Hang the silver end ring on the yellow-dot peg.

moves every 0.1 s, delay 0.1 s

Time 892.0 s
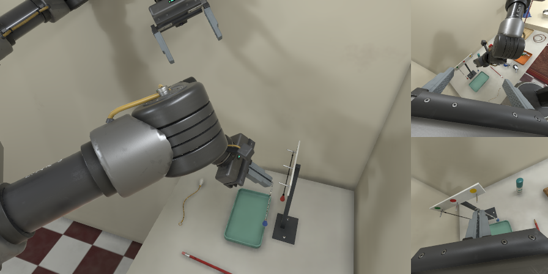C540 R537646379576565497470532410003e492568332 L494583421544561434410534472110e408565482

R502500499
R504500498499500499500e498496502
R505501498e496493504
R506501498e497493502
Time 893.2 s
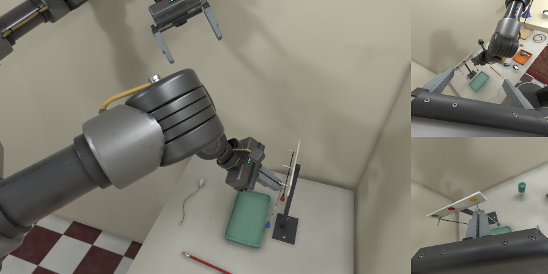C540 R543647377577564497470532410003e491565333 L494583421544561434410534472110e408565482

R504502498
R503501499
hold
hold
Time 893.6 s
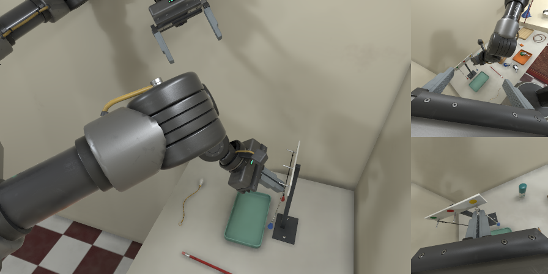C540 R544648377577564497470532410003e491565332 L494583421544561434410534472110e408565482

hold
hold
hold
hold
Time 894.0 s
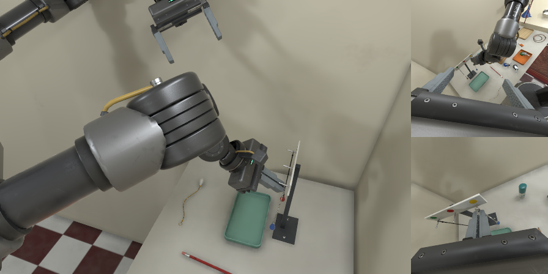C540 R544648377577564497470532410003e491565332 L494583421544561434410534472110e408565482

hold
hold
hold
hold
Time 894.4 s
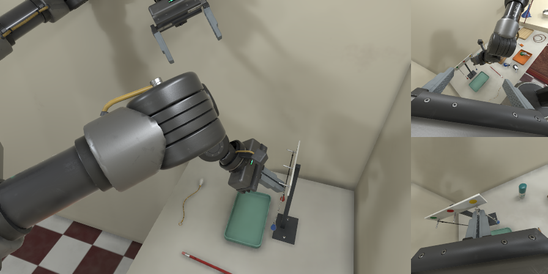C540 R544648377577564497470532410003e491565332 L494583421544561434410534472110e408565482

hold
hold
hold
hold
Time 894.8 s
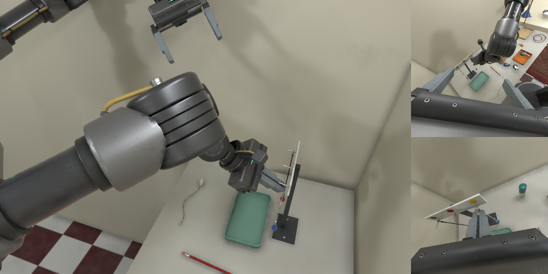C540 R544648377577564497470532410003e491565332 L494583421544561434410534472110e408565482

hold
hold
hold
hold
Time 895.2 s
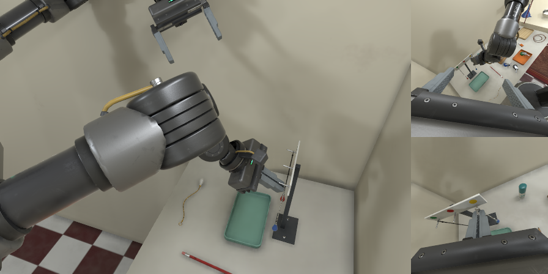C540 R544648377577564497470532410003e491565332 L494583421544561434410534472110e408565482

hold
hold
hold
hold
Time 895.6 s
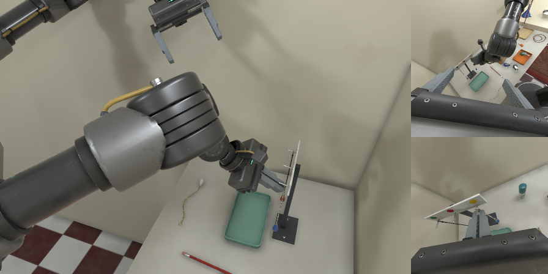C540 R544648377577564497470532410003e491565332 L494583421544561434410534472110e408565482

hold
hold
hold
R501501499500500500523
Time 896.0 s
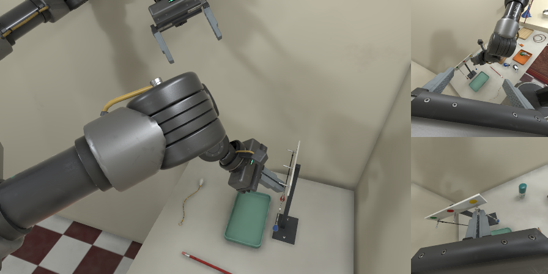C540 R544648377577564497470532410003e491565332 L494583421544561434410534472110e408565482

hold
hold
R501500500
hold
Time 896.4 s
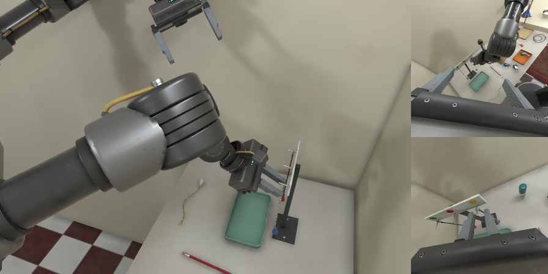C540 R544648376577564497470532410026e491565332 L494583421544561434410534472110e408565482

hold
R498499501
R494497501
R489494502
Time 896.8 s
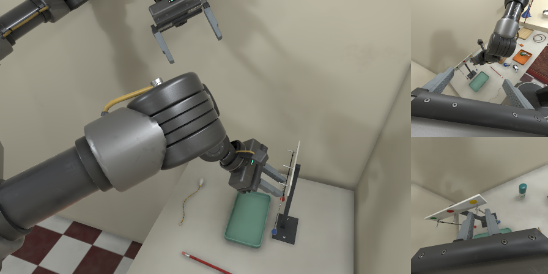C540 R543647377577564497470532410026e491565332 L494583421544561434410534472110e408565482

R483491503
R475488504e490485510
R468485507e481476518
R464484508e473470524
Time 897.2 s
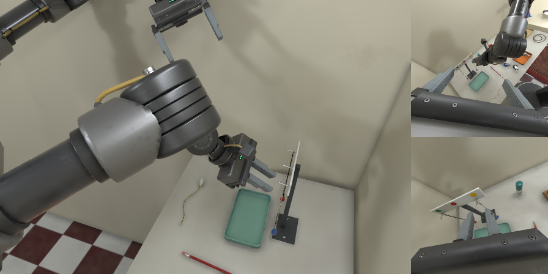C540 R534643379577564497470532410026e487559336 L494583421544561434410534472110e408565482

R466485508e472472523
R470487506e474475520
R477491505500500500500e478481516
R485495503
